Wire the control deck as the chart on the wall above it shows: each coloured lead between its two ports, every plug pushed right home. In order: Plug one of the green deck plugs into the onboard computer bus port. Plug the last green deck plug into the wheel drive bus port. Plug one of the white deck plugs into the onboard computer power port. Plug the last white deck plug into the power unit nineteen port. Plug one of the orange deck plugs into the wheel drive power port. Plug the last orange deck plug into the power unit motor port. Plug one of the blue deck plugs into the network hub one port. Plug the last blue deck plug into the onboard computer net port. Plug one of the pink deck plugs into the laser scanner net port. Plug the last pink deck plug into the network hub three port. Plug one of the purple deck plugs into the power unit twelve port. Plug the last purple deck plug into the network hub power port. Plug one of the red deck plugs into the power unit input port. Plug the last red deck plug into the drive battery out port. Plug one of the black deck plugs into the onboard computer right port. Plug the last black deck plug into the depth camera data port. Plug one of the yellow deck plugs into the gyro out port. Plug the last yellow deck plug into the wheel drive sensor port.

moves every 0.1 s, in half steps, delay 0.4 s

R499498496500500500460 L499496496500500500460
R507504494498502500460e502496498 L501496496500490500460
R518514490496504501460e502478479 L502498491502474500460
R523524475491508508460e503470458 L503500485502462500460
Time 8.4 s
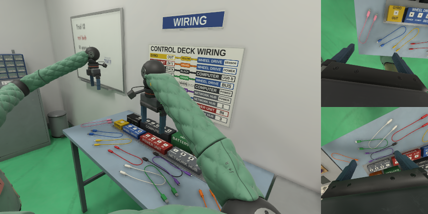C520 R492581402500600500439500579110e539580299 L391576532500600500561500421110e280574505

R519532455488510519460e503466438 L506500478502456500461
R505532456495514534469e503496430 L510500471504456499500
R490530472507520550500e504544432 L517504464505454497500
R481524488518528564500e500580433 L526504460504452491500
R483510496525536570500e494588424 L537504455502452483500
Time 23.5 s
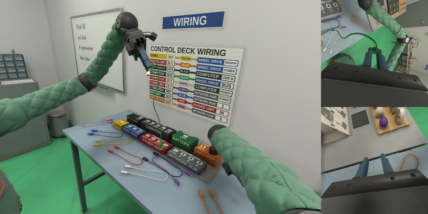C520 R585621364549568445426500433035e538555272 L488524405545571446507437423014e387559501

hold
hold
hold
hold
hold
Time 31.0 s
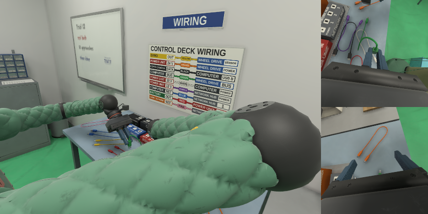C520 R526623382558567454437501422110e531532296 L464613419552571452431500427014e339611511

R459504509500498502500e483492547
R480502502e486488530
hold
hold
R500496498
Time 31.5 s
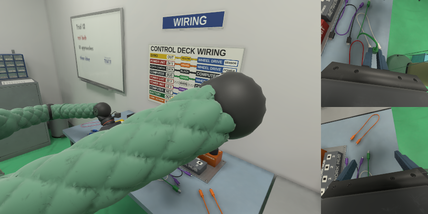C520 R503625389559568456440500420110e525526316 L454625428551571451431500427014e317613510

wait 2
R502498498 L501498496
L501498494
R501498496
L501496496
hold
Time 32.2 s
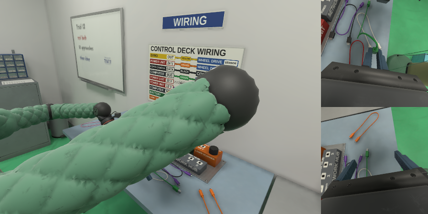C520 R501625390559568457441500419110e523523319 L454625428551571452431500427014e317613510

hold
hold
R510504498500504498460
R524512497500508498460
R542526497500512498460
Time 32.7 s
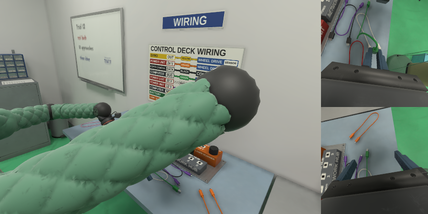C520 R501625389559568456441500420110e523523319 L454625427551571452431500427014e317613510

R556536496497516497460
R562544495497518497460
R558546496497518497460
R542548497497512497474
R526546498500508498500e505536525
R512544497500504498500
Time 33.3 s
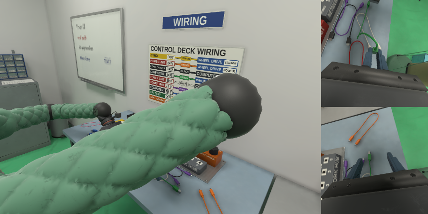C520 R509630389556566451434500425069e525528319 L454625427551571452431500427014e318613510

R505538497
R500526498
R500514498500498500479
R500506498
hold
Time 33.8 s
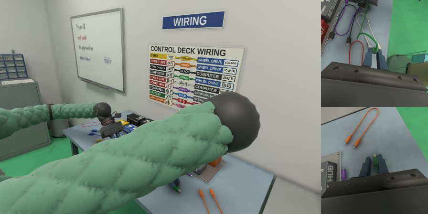C520 R519643389552564444426500432021e528536322 L454625427551571452431500427014e317613510

L500498498
R499500496502500502500 L502496500
R496488501504502501500 L506486511
R493472508510504498500 L516474525
R482448530525508491500 L527456547
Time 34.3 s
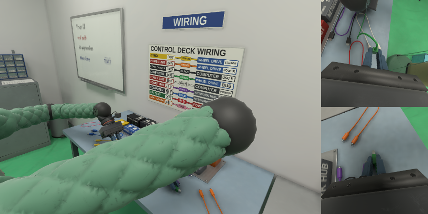C520 R520647389553563444427500432012e528539323 L454625427551571452431500427014e317613510

R471434555541514483500e487468505 L537442566
R458428583561522479500 L544434581
R451432603573528478500 L548440588
R445442616578532481500e488496529 L553454595e538488504
R444458619573532488500e487504544 L556472596e540492504
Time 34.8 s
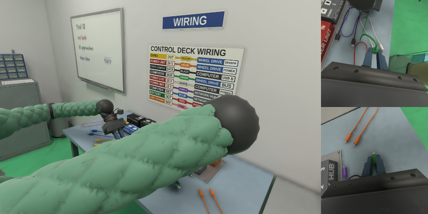C520 R518642392553567448425508434012e528536322 L457620433551571452431500427014e319611511

R441472623568530494500e486518558 L558484600e544500503
R440484630565528496500e484530569 L559490604e549504500
R438494630559526500500e481540576 L557494604e553506497
R438496632560526503500e480544578 L558492606e557502498
R438496632559526508500e480550576 L557492604e563500497
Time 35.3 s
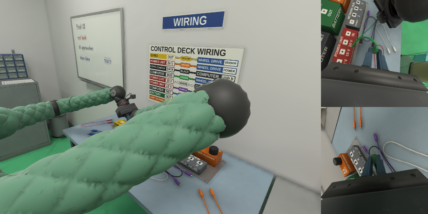C520 R506627419557580479418551473012e524530326 L470608457551571451431500428014e326607512

R438496632559526510500e478554576 L559492602e569496497
R438496632558526514500e476562577 L556496600
R437496634559528516500e472564578 L556502596
R437498634558526520500e469566576 L545524578
R441502625554524521500e470570570 L533546556
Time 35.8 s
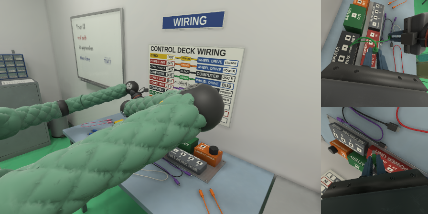C520 R490625453555583508418552524012e519537344 L486606485551571451431499428014e338606512

R449508603545520519500e474576561 L519562531
R460520580534514517500e478570550 L509566514
R477526546521508510500 L502552502
R490524521511504506500 L500534498
R498512502 L499512496
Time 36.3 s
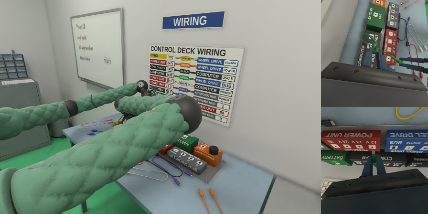C520 R475625488548580536423518562012e512550362 L498611507551571451431499428014e351606511

hold
hold
hold
hold
R500498498
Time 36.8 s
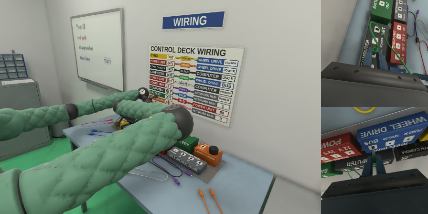C520 R469630500544577546428500569012e509560368 L500623509551571451431500427014e351611510

R500500498503498497500 L502498498
R497504497505496495500 L502500498502502502500
R497508497505496495500 L500504498
R499508496503498497500 L500506498
R500508498 L500508498
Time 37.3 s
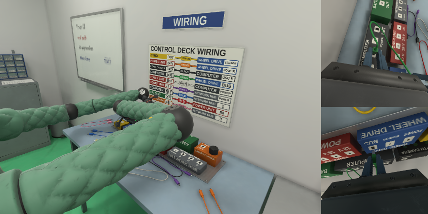C520 R469630500544577547427500569012e509560368 L500623510551571451431500427014e350611510

R500510498 L499510496
R500512498 L499512496
R500518498 L500514498
R500526498 L502518498
R502532498e496526509 L502520498
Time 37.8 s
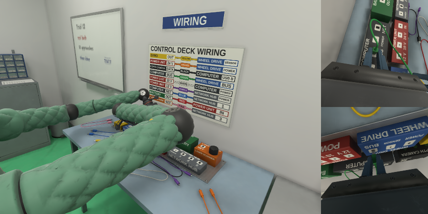C520 R469633500545574550426500567012e509562368 L500626510550572452431500428014e351612510

R502534500e496526509 L502520498
Re496524509
R505520503 L502506498
R505510503 L502498498
R505506503 L502494498
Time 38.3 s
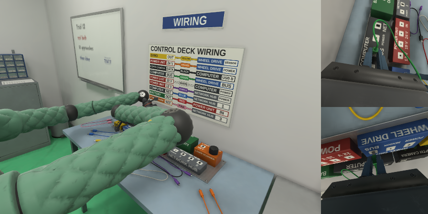C520 R468634499546572551426500567013e509563368 L499628509551571452431501428014e351614509

hold
R505506503
hold
hold
R505500503 L500498498
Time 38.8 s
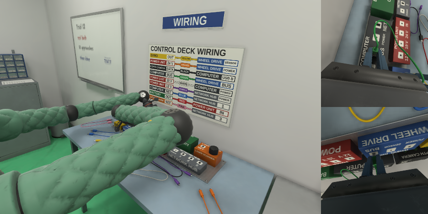C520 R468635499546574550426500567012e509563369 L500629510550572451430499428014e351614509

R505496503 L500500498
R505486503
R504478499
R499474496
R499480496e495496505
R500488498
hold
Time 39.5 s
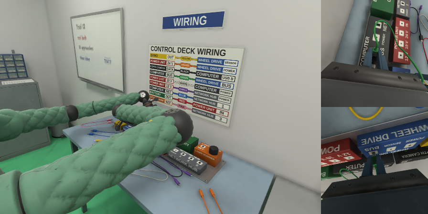C520 R469634500545574550426500567012e509563368 L500629510550571451430500428014e351614509

hold
hold
R499502496495500503500
R499506496490500508500
R502508498488500511500
R502510498490500510500
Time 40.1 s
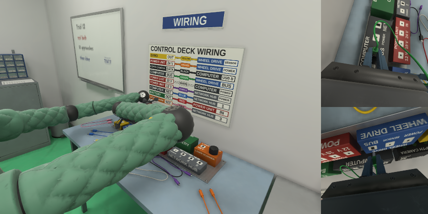C520 R469631500545574550426500567012e509560368 L500629510550571451430500428014e351614509

R502508498493500506500
R500508498
R500508498
R500512498
R499518496e494516510
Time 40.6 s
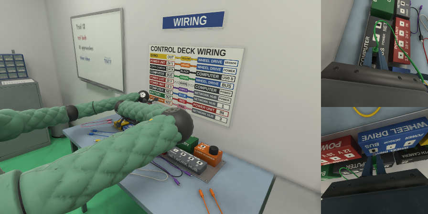C520 R469633500540580544426500567012e509562368 L500629510550571451430500428014e351614509

R500524498
R502530498
R502536498
L502500498
hold
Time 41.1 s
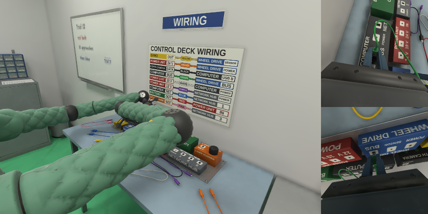C520 R469634500541580544426500567012e509563369 L500629509551571452431500428014e351614509

R504514501
R504508501
hold
R504508501
hold
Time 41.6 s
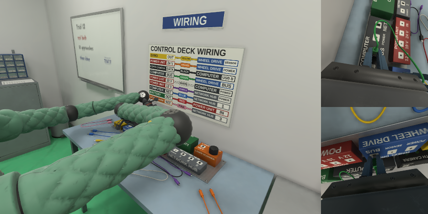C520 R469636499541580544426501567012e509564369 L500629509550571452431500428014e351614509

hold
R504502501
R504496501
R504488501
R502478500
R499476496
R499480496
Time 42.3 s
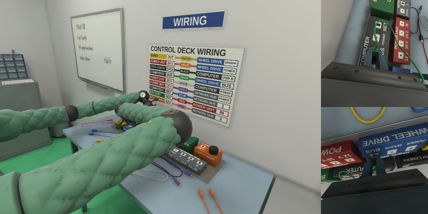C520 R469636500540581543426501567012e509564369 L500629510550571451430500428014e351614509

R499488496
hold
hold
hold
R500500498495502505500
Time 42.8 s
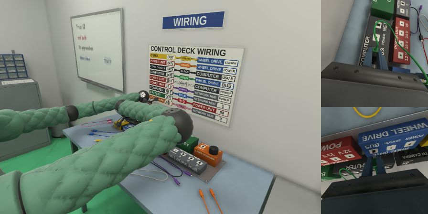C520 R470633500540581543426501567012e509562368 L500629510550571451430500428014e351614509

R499502496490502510500e492512512
R497504497486502513500
R497504497486502513500
R497506497486502513500
R497504497488500513500
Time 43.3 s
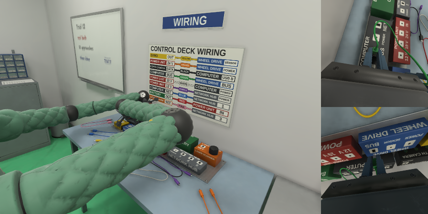C520 R469633500538583541426501568012e509562369 L500629510550571451430500428014e351614509

R497506497493500508500
R499506496
R499510496
R500512498
R500516498
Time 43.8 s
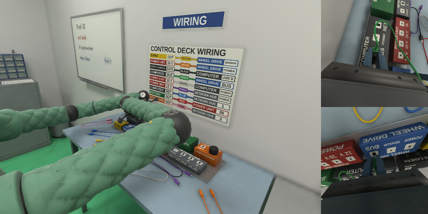C520 R469635500528591530427500569012e508565370 L500629510550571451430500428014e351614509

R500524498
R500530498
R500536498e492524512
R502534500e492524512
R504524501
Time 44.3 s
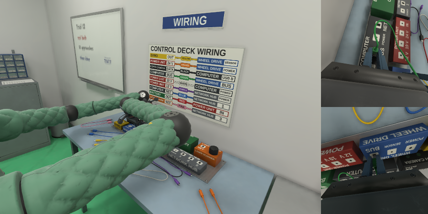C520 R469636499529590531427500569012e508566370 L500629509550572452431500428014e351614509

R504512501
R504506501
R504504501
hold
hold
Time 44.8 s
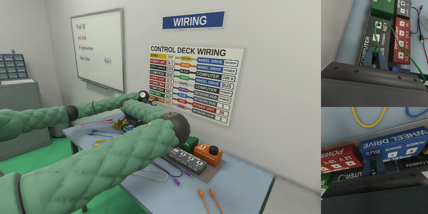C520 R468638499528591530427500569012e508567371 L500629509550571452431500428014e351614509

R502494500
R502482498500502502500
R490466494498504511500
R472456485495508526500
R448456476492518547500e506532499
R430464468486526567500e509558496
